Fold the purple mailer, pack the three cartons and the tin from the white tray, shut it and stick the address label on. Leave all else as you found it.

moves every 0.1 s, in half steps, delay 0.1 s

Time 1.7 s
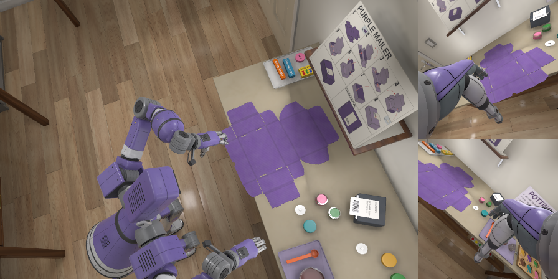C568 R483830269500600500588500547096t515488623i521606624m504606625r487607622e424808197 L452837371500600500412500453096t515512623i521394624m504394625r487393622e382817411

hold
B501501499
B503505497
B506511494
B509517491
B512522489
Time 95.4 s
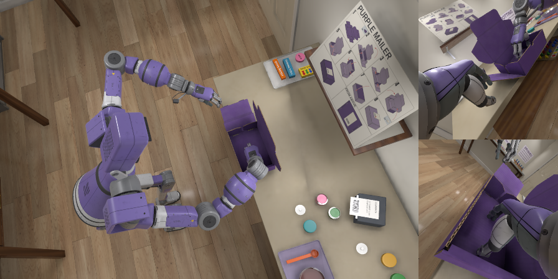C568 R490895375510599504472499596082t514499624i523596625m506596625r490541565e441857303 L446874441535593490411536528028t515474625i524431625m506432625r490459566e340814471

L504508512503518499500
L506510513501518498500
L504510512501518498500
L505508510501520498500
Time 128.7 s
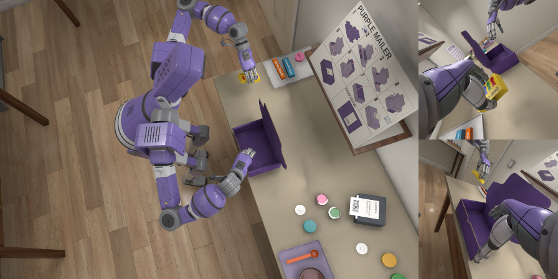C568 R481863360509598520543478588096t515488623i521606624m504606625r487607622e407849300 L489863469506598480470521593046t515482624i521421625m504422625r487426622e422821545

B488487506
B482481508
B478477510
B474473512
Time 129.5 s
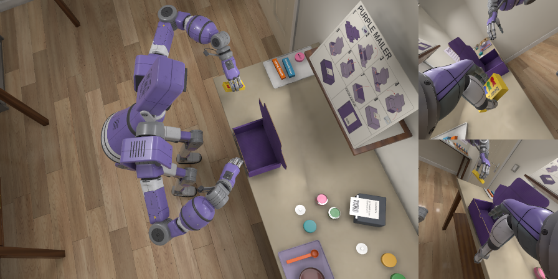C568 R464863347508598520537478590096t515488623i521606624m504606625r487607622e393849281 L465863457508598481464521591046t516482624i521421625m504422625r487426622e391821527

B466464515
B468466515
B469467515
B471470513
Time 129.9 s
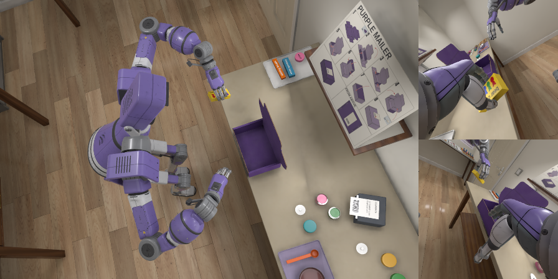C568 R452863337507598521533478592096t515488623i521606624m504606625r487607622e384849267 L448863446509598481460521589046t516482624i521421625m504422625r487426622e371821512

B474474511
B479478510
L502500502 B484482508
B488488505
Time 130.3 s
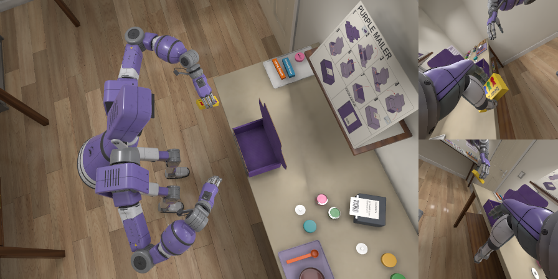C568 R443863328506598521530478593096t515488623i521606624m504606625r487607622e379849258 L436862437509598482457521588046t516482624i521421625m504422625r487426622e358821502

B494494503
hold
hold
hold
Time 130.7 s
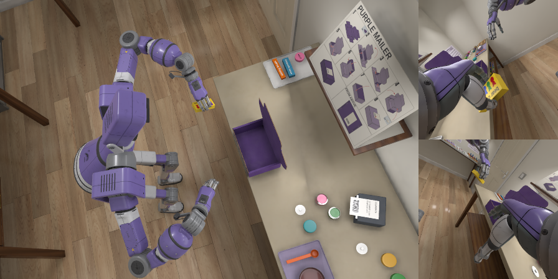C568 R442863327506598521529478593096t515488623i521606624m504606625r487607622e378849257 L434862436509598482456521587046t516482624i521421625m504422625r487426622e356821501

hold
hold
hold
L528504467508480501500
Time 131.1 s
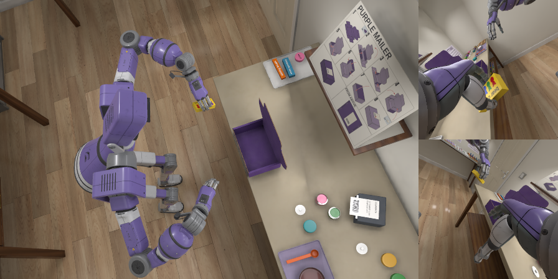C568 R442863327506598521529478593096t515488623i521606624m504606625r487607622e378849257 L434862436509598482456521587046t516482624i521421625m504422625r487426622e356821501

L554506433516458504500
L566502415518450502500
L570502413516446500500
L572502411516444500500
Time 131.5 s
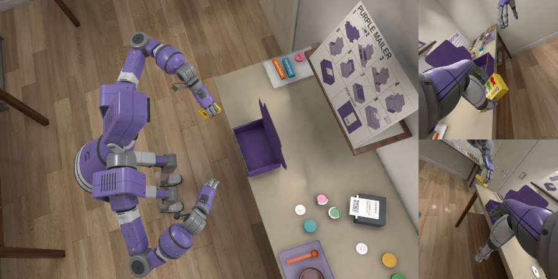C568 R442863327506598521529478593096t515488623i521606624m504606625r487607622e378849257 L444864423511599495433510573046t516482624i521421625m504422625r487426622e377826497

L574502410518444500500e661512423
L576502410518444498500
L578500410518444498500
L576502412518444500500
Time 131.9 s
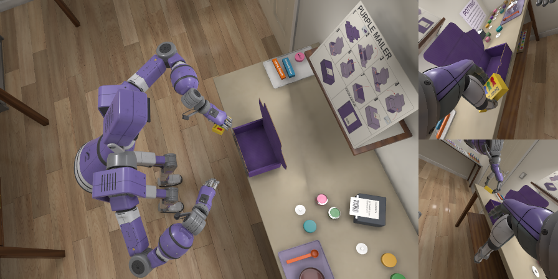C568 R442863327506598521529478593096t515488623i521606624m504606625r487607622e378849257 L460865404508599512409503540046t516482624i521421625m504422625r487426622e410828475

L576504412520444500500t499490498
L576504412520442500500
L576506412520444500500e563480326
L572508427518452500500
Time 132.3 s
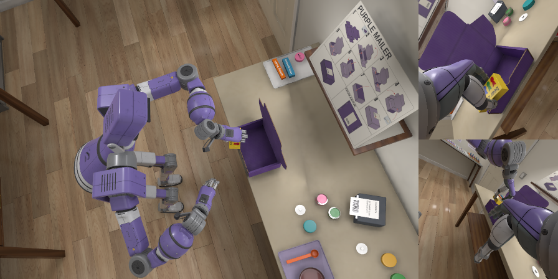C568 R442863327506598521529478593096t515488623i521606624m504606625r487607622e378849257 L475866386498596528400498499046t516482624i521421625m504422625r487426622e428825439

L571508443514460500500
L567512461510468499500e504486376
L562532485506482497500e497496413
L558552504502494496500
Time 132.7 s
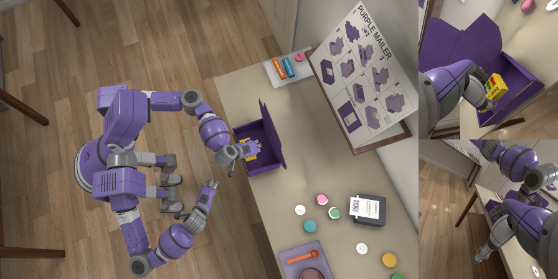C568 R442863327506598521529478593096t515488623i521606624m504606625r487607622e378849257 L490868375488593535404499472046t516482624i521421625m504422625r487426622e430823412

L537566512
L515576508
L504578500
L504572500
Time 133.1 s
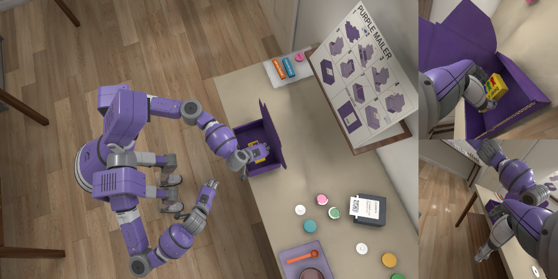C568 R442863327506598521529478593096t515488623i521606624m504606625r487607622e378849257 L496883376489593536404500471046t516482624i521421625m504422625r487426622e428831408

L502556500
L500534500
L500516500
hold
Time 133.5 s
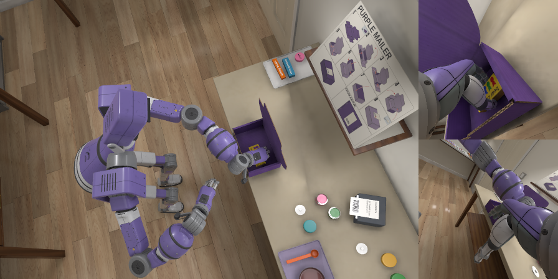C568 R442863327506598521529478593096t515488623i521606624m504606625r487607622e378849257 L497893376489593536404500471046t516482624i521421625m504422625r487426622e427836406

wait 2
Lt499493499i500501500m500505498
Lt500498500m500502500
Lt500501500i500499500m500499500r500499500
Lt500501500i500498500m500499500r500498500
Lt500502500i500497500m500498500r500497500
Lt500502500i500497500m500497500r500496500
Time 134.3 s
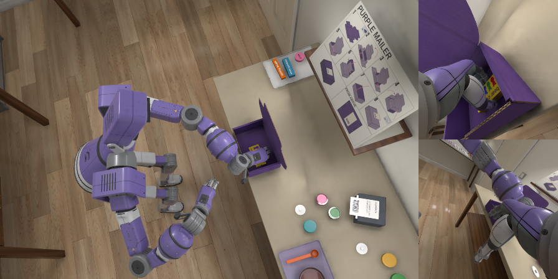C568 R442863327506598521529478593096t515488623i521606624m504606625r487607622e378849257 L497894376489593536404500471049t516485624i521420625m504421625r487425622e427836406

Lt500507500i500494500m500494500r500492500
Li500496500r500490500
Li500498500
Lr500497500
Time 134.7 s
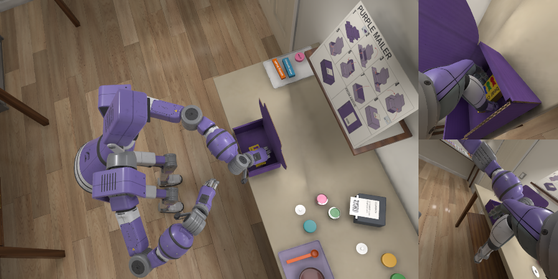C568 R442863327506598521529478593096t515488623i521606624m504606625r487607622e378849257 L497894376489593536404500471061t515491624i521414625m504415625r487416622e427836406

hold
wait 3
L500492500
L498464500
L498434500
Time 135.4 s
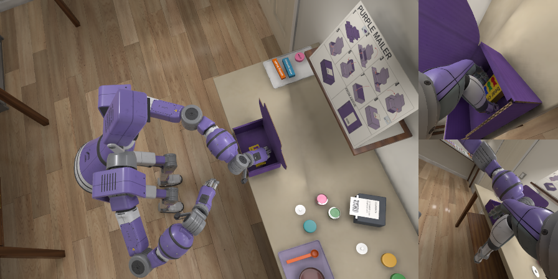C568 R442863327506598521529478593096t515488623i521606624m504606625r487607622e378849257 L497890376489593536404500471062t516492624i521414625m504415625r487414622e427834408

L498422500e511454511
L494424503500502502500
L478432518496512500500
L460446536492526499500
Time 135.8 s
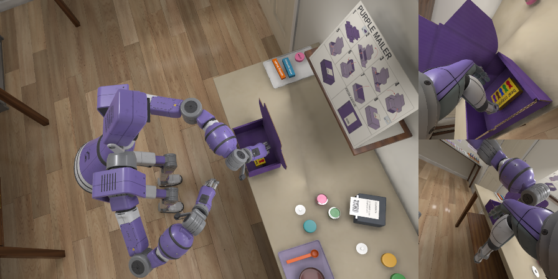C568 R442863327506598521529478593096t515488623i521606624m504606625r487607622e378849257 L494874377491593535403500475062t516492624i521414625m504415625r487414622e430826416

L444468552488534501500
L431482561486540500500e477498652
L424490568486546500500e459502656
L422490572484548500500e439506654
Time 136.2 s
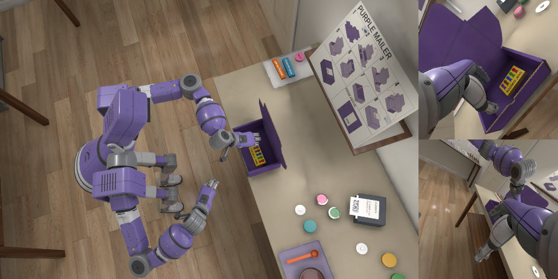C568 R442863327506598521529478593096t515488623i521606624m504606625r487607622e378850257 L481869390501596527400500504062t516492624i521414625m504415625r487414622e426825448

L420490574484548500500e422506646
L418490571484550500500e404504638
L418492573482550500500e387504628
L420492574482550500500
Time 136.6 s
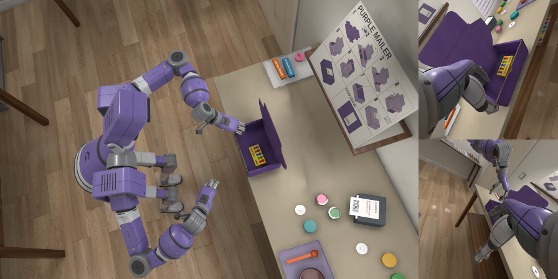C568 R442863327506598521529478593096t515488623i521606624m504606625r487607622e378850257 L465867406510599513408504540062t516492624i521414625m504415625r487414622e407826478

L418490573482550500500
L420490572484550500500
L422490572484550500500
L423490576482550500500
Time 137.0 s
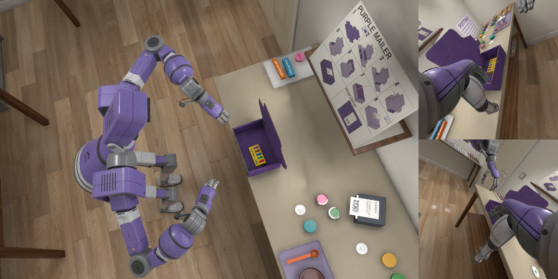C568 R442863327506598521529478593096t515488623i521606624m504606625r487607622e378850257 L447864421512599497429511570062t516492624i521414625m504415625r487414622e377824497

L423490576482550500500
L428490571482546498500
L453492547488532499500
L481496522
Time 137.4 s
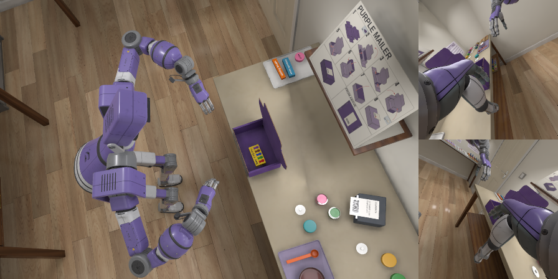C568 R442863327506598521529478593096t515488623i521606624m504606625r487607622e378850257 L433862435510598482455520587062t516492624i521414625m504415625r487414622e355820501

hold
hold
hold
hold
hold
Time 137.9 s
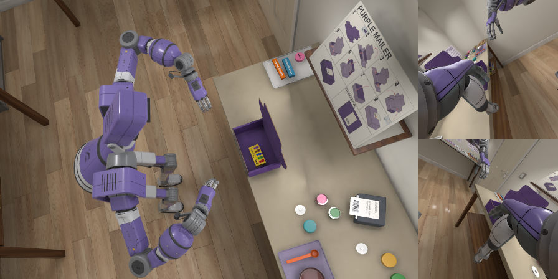C568 R442863327506598521529478593096t515488623i521606624m504606625r487607622e378850257 L433862435509598482456520587062t516492624i521414625m504415625r487414622e355820501

hold
L502500500
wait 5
B501501500
B505504501
L500502502 B513511502
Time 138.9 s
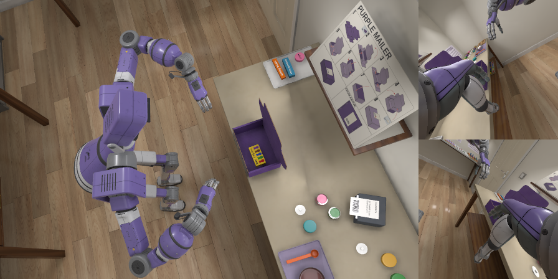C568 R442863327506598521529478593096t515488623i521606624m504606625r487607622e379850257 L433862436509598482456520587062t516492624i521414625m504415625r487414622e356820502

B522519504
B530525505
B536530506
L502500500 B538532506
